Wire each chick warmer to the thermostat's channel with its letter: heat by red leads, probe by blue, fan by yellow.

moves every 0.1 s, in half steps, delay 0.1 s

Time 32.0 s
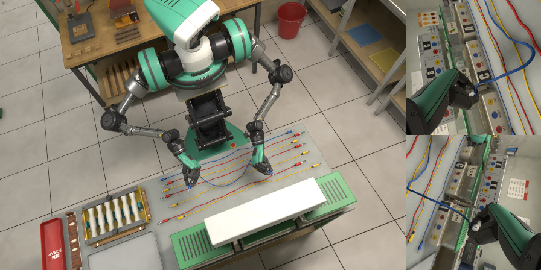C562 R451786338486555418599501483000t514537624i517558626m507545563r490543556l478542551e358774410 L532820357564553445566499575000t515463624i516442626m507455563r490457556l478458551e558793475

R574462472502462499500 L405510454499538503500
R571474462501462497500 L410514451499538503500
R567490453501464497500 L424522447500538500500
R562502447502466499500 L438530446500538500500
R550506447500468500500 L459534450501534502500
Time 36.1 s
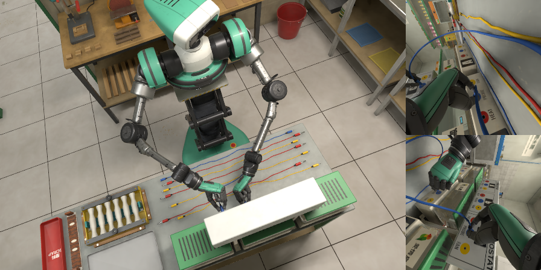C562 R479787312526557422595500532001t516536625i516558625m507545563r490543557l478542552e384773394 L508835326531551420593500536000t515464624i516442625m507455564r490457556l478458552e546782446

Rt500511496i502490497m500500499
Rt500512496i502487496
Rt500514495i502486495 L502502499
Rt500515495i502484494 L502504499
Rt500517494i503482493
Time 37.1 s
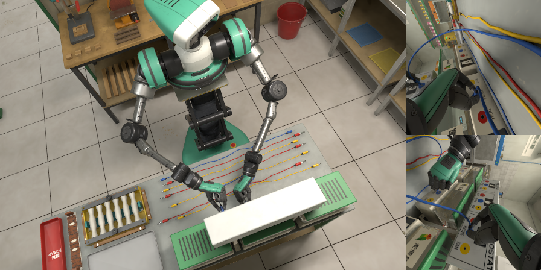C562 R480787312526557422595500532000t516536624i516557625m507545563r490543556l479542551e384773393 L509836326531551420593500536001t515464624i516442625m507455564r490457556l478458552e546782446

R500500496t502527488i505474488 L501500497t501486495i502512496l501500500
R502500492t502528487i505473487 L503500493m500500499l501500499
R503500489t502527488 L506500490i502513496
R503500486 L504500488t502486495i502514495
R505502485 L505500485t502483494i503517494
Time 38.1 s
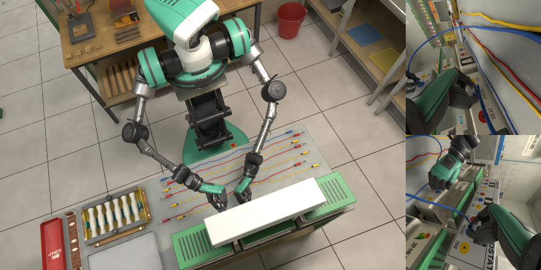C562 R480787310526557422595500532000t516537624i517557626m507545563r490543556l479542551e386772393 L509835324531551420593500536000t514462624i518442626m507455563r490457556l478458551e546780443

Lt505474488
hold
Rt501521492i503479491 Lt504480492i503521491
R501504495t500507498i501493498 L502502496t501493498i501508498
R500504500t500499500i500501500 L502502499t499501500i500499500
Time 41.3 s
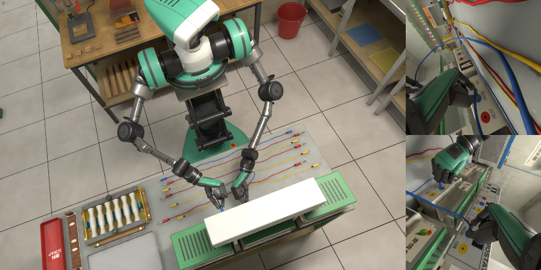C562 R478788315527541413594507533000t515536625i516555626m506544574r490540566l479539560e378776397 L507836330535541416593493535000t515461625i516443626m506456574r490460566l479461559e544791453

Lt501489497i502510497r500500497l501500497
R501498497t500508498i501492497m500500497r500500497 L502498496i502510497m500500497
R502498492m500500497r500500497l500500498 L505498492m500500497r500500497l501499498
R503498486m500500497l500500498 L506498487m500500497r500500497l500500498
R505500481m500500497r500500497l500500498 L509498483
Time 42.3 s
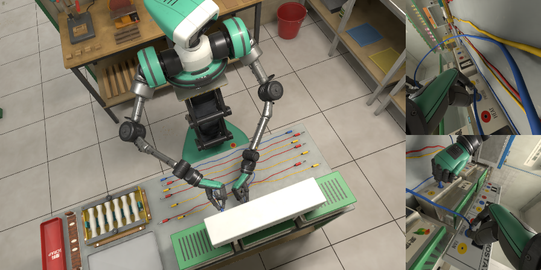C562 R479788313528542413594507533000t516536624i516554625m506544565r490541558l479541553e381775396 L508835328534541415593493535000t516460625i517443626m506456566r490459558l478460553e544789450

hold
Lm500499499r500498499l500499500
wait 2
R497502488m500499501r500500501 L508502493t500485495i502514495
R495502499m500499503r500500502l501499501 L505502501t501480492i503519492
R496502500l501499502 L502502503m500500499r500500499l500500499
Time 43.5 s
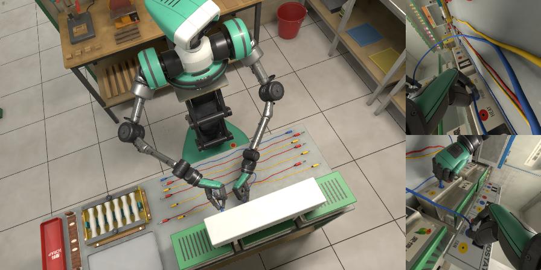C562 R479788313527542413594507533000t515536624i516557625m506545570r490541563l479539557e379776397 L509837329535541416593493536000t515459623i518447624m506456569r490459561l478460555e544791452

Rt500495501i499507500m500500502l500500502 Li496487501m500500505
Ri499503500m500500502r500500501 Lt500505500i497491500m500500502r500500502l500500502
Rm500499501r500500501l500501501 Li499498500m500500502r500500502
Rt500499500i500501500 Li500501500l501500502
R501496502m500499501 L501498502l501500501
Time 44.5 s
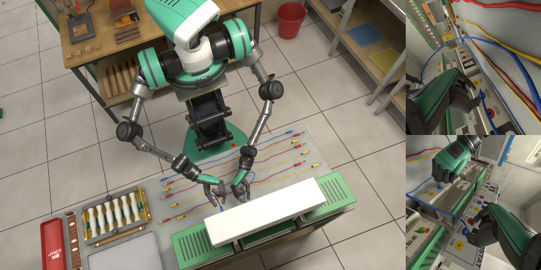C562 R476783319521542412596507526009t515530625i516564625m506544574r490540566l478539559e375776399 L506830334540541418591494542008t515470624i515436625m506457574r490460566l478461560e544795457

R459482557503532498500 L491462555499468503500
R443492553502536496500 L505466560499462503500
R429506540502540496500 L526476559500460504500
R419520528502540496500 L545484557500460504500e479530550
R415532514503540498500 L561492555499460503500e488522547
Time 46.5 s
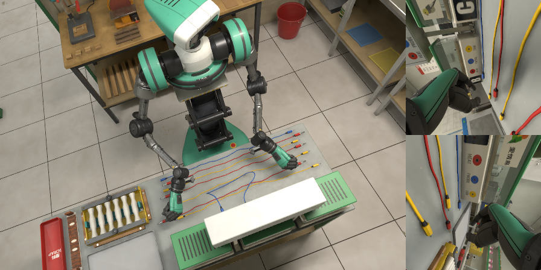C562 R410830311423552463543500410009t515530625i516564625m506544574r490541566l478539559e383799415 L572832377583552520477501597008t515470624i515436625m506457574r490460566l478461560e529810475

R488530491501520497500 L523518507501480502500e513488478
R492518495500512500500 L515512505500488500500e513490487
R497508499500506500500 L508506505500494500500e508496493
R498502501
L500498500
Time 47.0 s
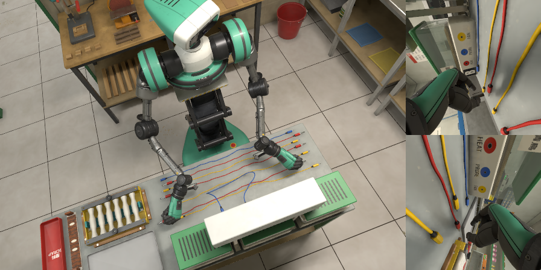C562 R408835310420553472533500406009t515530625i516564625m506544574r490541566l478539559e388799413 L575835378580552529466500594008t515470624i515436625m506457574r490460566l478461560e532808472

hold
hold
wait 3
L502500499
hold
hold
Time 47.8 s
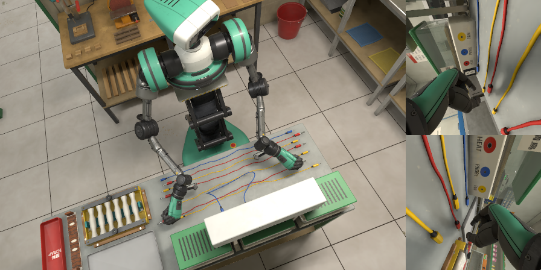C562 R408835310420553472533500406009t515530625i516564625m506544574r490541566l478539559e388799413 L575835378580552529466500594008t515470624i515436625m506457574r490460566l478461560e532808471

hold
R499512498500498500500 L496512500498496501500
R499528498 L493528497498492501500
R497542499500498500500 L491542496500492500500e496496481
R499544498500496500500 L493546497500492500500e505492481
R500536500 L497538499e504494488
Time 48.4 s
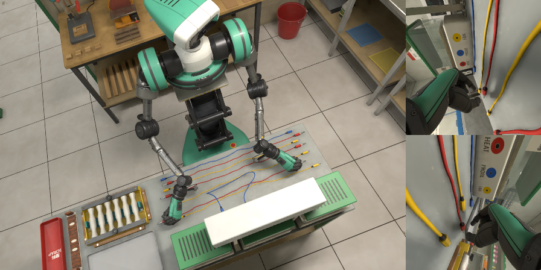C562 R408842310421553470535500406009t515530625i516564625m506544574r490541566l478539559e389800414 L574843378578553533461501592008t515470624i515436625m506457574r490460566l478461560e531808468

R501522502 L500524500
hold
hold
L500502500t501501501
Rt501505500i500496500 Lt501497501i500504500
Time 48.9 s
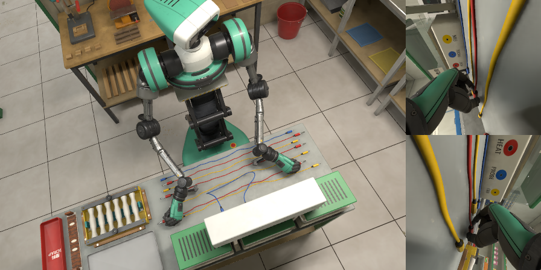C562 R408845310421553470535500406009t514530624i515564625m506544574r490541566l478539559e390800414 L574846378578553533460501592008t514469624i515436625m506457574r490460566l478461560e531807467

hold
Rt501506500i501495500 Lt502495500i501505500
Rt501505500i501494500 Lt502494500i501506500
Rt501505500i501494500 Lt502494500i501506500
Rt501501499i501496499 Lt501498500
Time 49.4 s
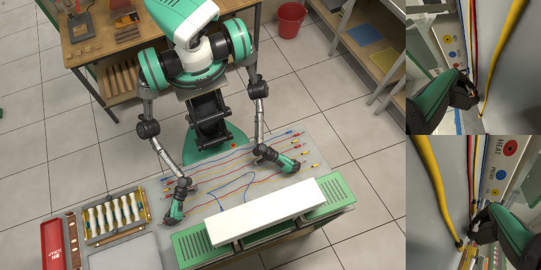C562 R408845310421553470536499407002t514535625i515562627m506544574r490541566l478539559e390800414 L574845378578553533460501592002t514465625i515439626m506457574r490460566l478461560e531807467

Rt501506498i501493498r500500499 Lt501494498i501507498m500500499r500500499
Rt501510496i502488496m500500497r500500497l501500498 Lt502490496i502512496m500500497r500500497l501499498
R498504501t502514496i503485495 Lt503486495i503515494
Rm500500497r500500497l501501497 Lt502487495m500500497r500500497l501499497
R498504501t501512496m500500497r500500497 Lt502486496i503516495m500500497r500500497l501500497
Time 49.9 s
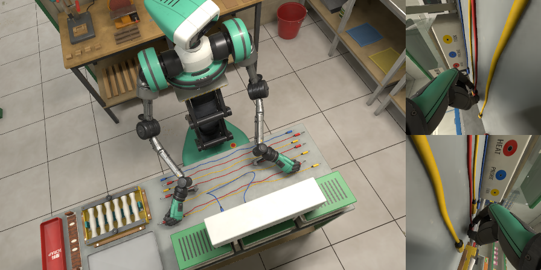C562 R408845310421553469536499407000t515537624i516561626m506544571r490540563l479539557e390800414 L574845378578553533460501592000t514463624i516440626m506457571r490460563l479460557e531807467

Rm500500497l501500498 Lm500500497r500500497
Rm500500497r500500497l500500498 Lm500500497r500500497l500500498
Lm500500497r500500497l500500498
Rm500500497r500501497l500500498
R498502501t502515495i503482493m500500497r500501497l500501498 L501502502t502483494i503519493m500500497r500499497l500499498
R498498501i503481493m500500497l500501498 L501496502i503520492m500500497l500499498
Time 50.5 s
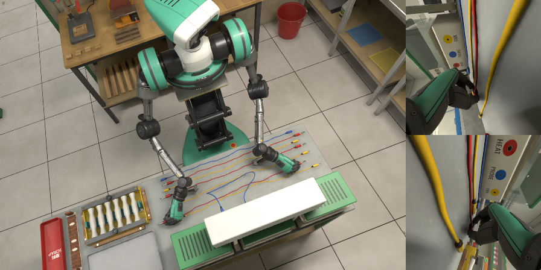C562 R408845310421553469536499407000t515537624i516561626m507544566r490541559l479540554e390800414 L574845378578553533460501592000t514464625i516440626m507456567r490460559l479460554e531807468

R499486505t502516495i503481493m500500497r500501498l500501498 L498486504t502482493
R498470513500496500500t502517494m500501498 L493472509503504501500t502485495i503517494m500499498r499499499l500499499
R495452526500488500500t501512496i501487495m500501498l500501499 L487458517502512499500t502490497i502511496m500499498l500499499
R492440545502482499500t501507498i500491497r499501499 L480448528500520500500t501491497i501509497r500499499
R490432562502476499500t501508497i501490497 L471442538500526500500r500498499
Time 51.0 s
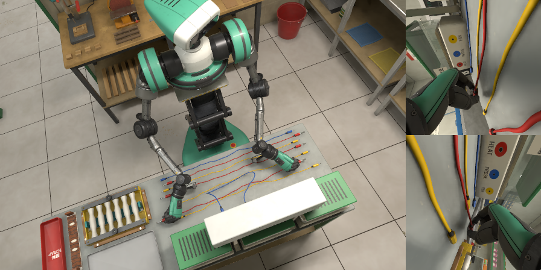C562 R408837314423553465541500409001t515537624i516560626m507545563r490542556l478541551e380800418 L572839380580553529466500594001t515464625i516441626m507455563r490458557l478459551e534809475

R490426576500470500500t501511496i502488496 L465438547500532500500t501489496i502512496
R492424580500466500500t501513496i502487496 L462440546500536500500t501487496i502513496
R495424578500466500500t502515495i503485495e396438536 L461446537500536500500t502485496i503515495
R509426567502466499500t502516494i503483494 L459456517502536499500t502484495i503517494
R530430550503466501500t502518494i503482493 L458466492502536499500t502482494i503518493
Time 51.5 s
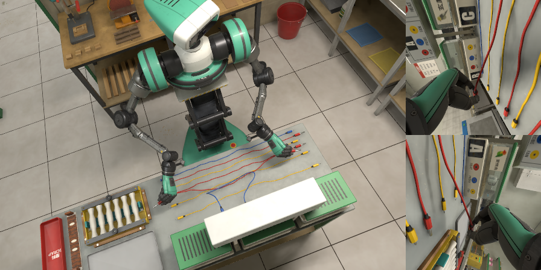C562 R407818332436553444566500425001t515536624i516560626m507545562r490543556l478542551e354788429 L563824389585553503496500600001t514464625i516441626m507455563r490457556l478458551e542808493

R551434530503466501500 L460480468500536500500t502484495i502517494
R570436512502464499500t502517494 L461490446500538500500t502486495i502515494
R583436499499464498500 L460496433500538500500t502488496i502513496
R587438494500464500500 L461496430501538502500t502486495i502515495
R589440496502464499500 L457498432501538502500t503484494i502516494
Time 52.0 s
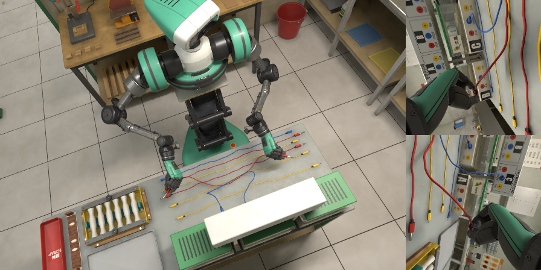C562 R425801337457554428586501450001t515537624i516560626m507545562r490543556l478542551e353782423 L552820376581553475530499595001t514464625i516441626m507455563r490457556l478458551e547805489

R589440496502464499500 L455498436500538500500t503482494i503518493
R590440495499464498500 L447502443498538501500t503481493i503519492
R589440493499464498500 L441506449499538503500i503519493
R589446493502464499500 L436512455501538502500i502518493
R590456491502464499500 L433514458500538500500
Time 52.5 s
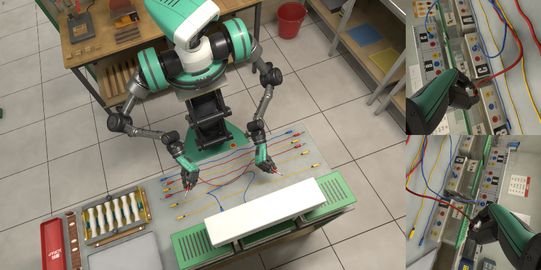C562 R449786335482555418598501480001t515537624i516560626m507545562r490543556l478542551e363782410 L537821360568554449560499580001t514464624i517441626m507455562r490457556l478458551e549802480

R590472486502464499500 L436518459500538500500
R592488482501464497500 L440522459501538502500
R589500477501464497500 L449528458499540503500
R584508473500464500500 L460532456499540503500
R573510470500466500500 L474530457501536502500
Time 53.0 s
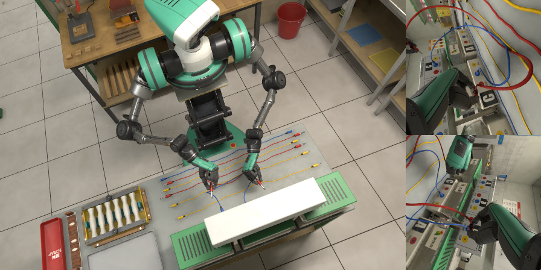C562 R474781330510556418599500512001t515537624i516560626m507545562r490543556l478542551e378780400 L521826348546554429584499554001t514464624i517441626m507455562r490457556l478458551e553796470

R558510468501470497500 L489524462500530500500
R537508469501476497500 L500518469500524500500
R520506474500484500500t503518493 L507512480501516502500
R508502486500492500500t503515495i502485495 L507504489501508502500
R502500496t503509497i501490497 L505502497500504500500t503484495i501516494
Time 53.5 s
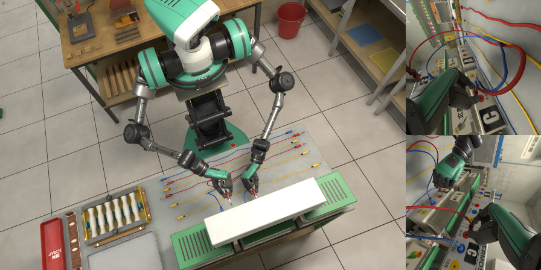C562 R486784323527556422594500533001t515537624i516560626m507545562r490543556l478542551e386777395 L519832339529554421594500535001t514464624i517441626m507455562r490457556l478458551e558784460

Rt502508498i501491498 Lt503489497i500511496
Ri501491497m500500501 Lt503491497i500509497
Lm500500501
hold
hold
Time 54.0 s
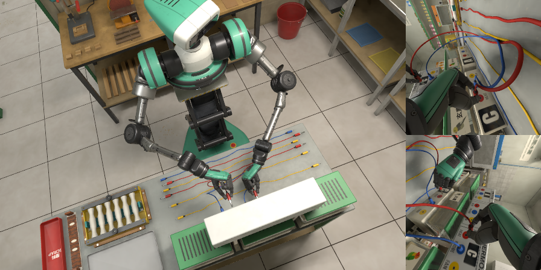C562 R486784323528556422594500534002t516536625i516560626m507545563r490543556l478542551e386778395 L519832339528554421594500534002t516465625i516441626m507455563r490457556l478458551e559783459

hold
R499516494500496500500 L494516494497500499500
R500530488500494500500 L490530487496498498500
R502526487 L493524488
R503508489 L499508491
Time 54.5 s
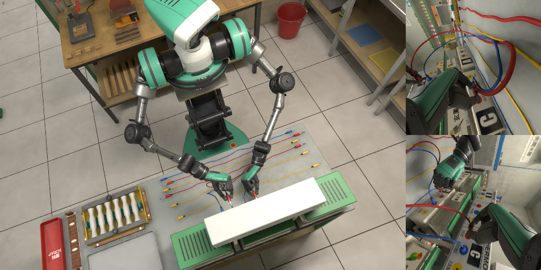C562 R486788321530556423593500536002t516536625i516560626m507545563r490543556l478542551e386778396 L518836337529553420594499534002t516465625i516441626m507455563r490457556l478458551e555785458

R502498492 L503500493498500501500t500490497r500500501
R503496493 L501498495
R503498493 L501500495
R503500493 L503498493
R502500492 L504498491
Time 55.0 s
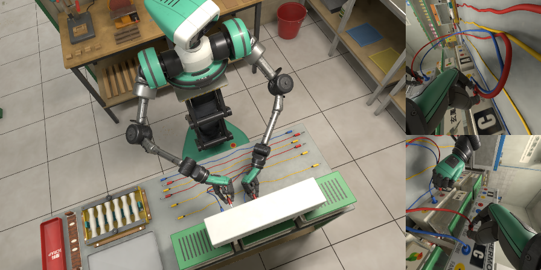C562 R487788319530556423593500536002t516536625i516560626m507545563r490543556l478542551e388778395 L518836336529552420594500534002t515465624i516441626m507455563r490457557l478458551e555784456

R502500492t500509497r500500501 L504500491
R501500495 L501500495
L502498499
R500498500
hold
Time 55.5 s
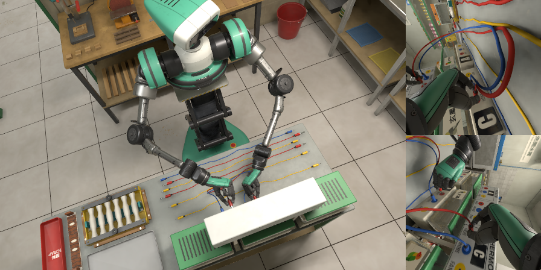C562 R488788318530556423593500536002t515536625i516560626m507545563r490542557l478542551e389778395 L519836334529552420594500534002t515465624i516441626m507455563r490457557l478458551e555783454

hold
hold
Rt501513496i502488496 L500500500t500487496i502513496
R502500499t501514495i502486495r500501499 L499500498t501485495i503514495r500500499
R501500495 L501500495
R502498492 L502498492i502515495
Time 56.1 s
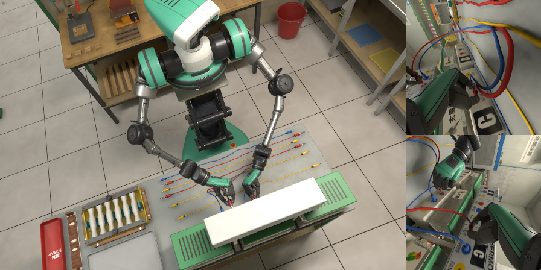C562 R488788317530556423593500536001t515536624i516560626m507545563r490543556l478542551e389778394 L519836334529552420594500534001t514464624i516441626m507455563r490457557l478458551e555782454

R503498489 L504498491m500500499
R504500488 L504500488t502483494i502517494
R505502485t501515495i503485495 L505500485t502480493i504520492
R504502484t501518494i503482494 L507500484t502477491i504522490
R505502485t501521492i503480492 L507500484t502474490i504525489
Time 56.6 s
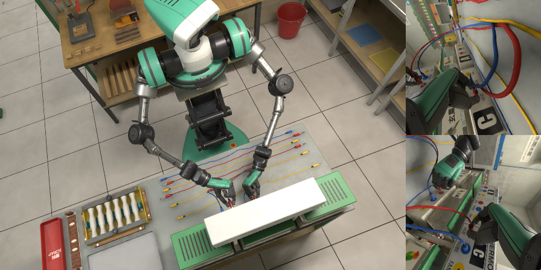C562 R488788316530556423593500536001t516536624i516560626m507545563r490543556l478542551e392777394 L519836333529552420594500534001t516464624i518442626m507455562r490457556l478459551e555780451

Rt501523490i503477490m500500499 Lt502472488i502527487
Rt502525489i505474489 Lt503471487i502528486
Rt502528488i503472487 Li504528487
Rt503526489i498471486
Rt505525489
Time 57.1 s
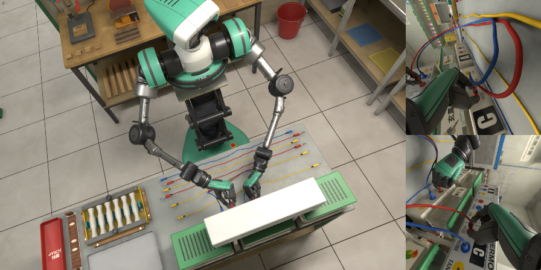C562 R489788315530556423593500536000t513538624i517560626m507545562r490543556l478542551e392777393 L520836331529552420594500534000t514464624i516442626m507455562r490457556l478459551e555779451

Ri505471486
Rt504521492i504478491 L501500495t503478492i503522491
R500500496t501507498i501492498 L501500497t501492498i501508498
Rt499500500i500501500 L500500500t500501500i499500500
R500502500497500499500t499499500i500501500 L498502504499500498500t500501500i499499500
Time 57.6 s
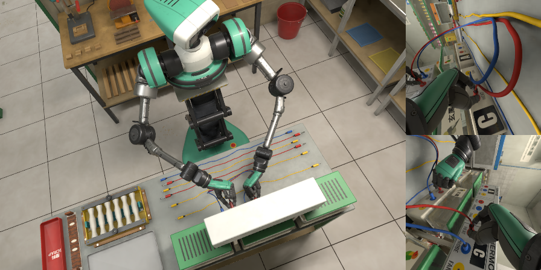C562 R489788315530556423593500536001t514537624i515560626m507545562r490543556l478542551e392777394 L520836331529552420594500534001t515464625i518441626m507455562r490457556l478459551e555780451

R499502505493500500500t500499500i500502500 L496502505497500495500t500502499i499499499
R497504514487502501500t500498500i500502500 L493502511493500492500t500502499i499498499
R495504524482504501500t500497499i500504499 L491502517489500490500t501504499i499496499m500500502r500501501l500501501
R496504528479504501500t500497499 L492500519488500488500t501503500i499497500r500500503l501502503
R494504525481502500500i500501500 L496498516490500487500m500500505r500500504l501502505
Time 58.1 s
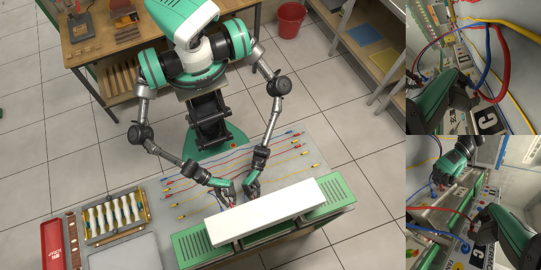C562 R488789318528548417594504534006t513533624i515564626m507545562r490543556l478542551e387780396 L519836334532546417594496534008t515469624i516437625m507455563r490458557l478459551e552789458

R497502514488502500500m500499502r500499501l500499501 L499498510493500492500m500503506r500501503
R500500504t501498501i500498500m500499506r500500503l500500503 L501500502m500501508r500503504
Rr500499504l500499504 Lr500502504l500500502
Rr500497505l501497504 Lt500499500r500501505
Rt501500500m499500506r500498506l501498505 Lm499500502r500500502l500500502
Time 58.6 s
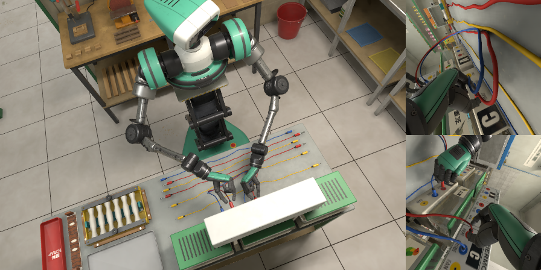C562 R488789320527542413594507533009t514530624i515564625m507544568r490542560l478540555e386782398 L519836335534541415594493534009t515470624i516436626m507457572r490460564l479461557e551791460

Rt501500500l500500503 Lm499500502r500500502l500500502
R499498498m500500505l500501503 L500502500
R501498495t501502500i500497500m500500503r500500502l501500502 L502506499t500498500i500503500
Rt500505500i500495500 Lt500496500i500506500
Ri500495500
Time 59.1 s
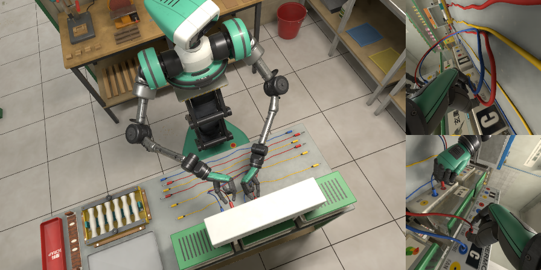C562 R488788319527542413594507533007t515531624i516563626m506544574r490541565l478539559e386781398 L519837335534541416594493534006t515469624i516437626m506457574r490460566l478461559e551791460

Rt500504500i501495500 Lt500496500i501506500
R498500501t500504500i501495500 Lt500497500i501506500
Rt500499500i501495500 Lt500497500
Rt500502499i500497499 Lt500496500i500501499
Rt500504498i500496498m500500497r500500498l500500498 Lt500499500i501505499
